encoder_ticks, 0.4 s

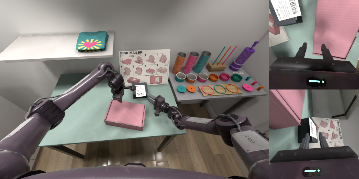R joints 48 26 -118 49 49 14 2, 611 -89 95, 69 71 -16, 21 2 98, 30. L joints 51 22 -55 73 -81 -45 24, 561 99 158, 20 -3 -98, -97 16 -21, 47. Torso joints 881. Base. Camera 133 1 785, 62 2 -78, 2 -100 0
2594,2348,708,2603,2600,2208,2074,30,2630,2294,1418,2884,1123,1535,2318,47,881,0,0,2048

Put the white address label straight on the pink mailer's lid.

2546,2244,764,2434,2582,2260,2104,30,2630,2294,1418,2884,1123,1535,2318,47,881,0,0,2048
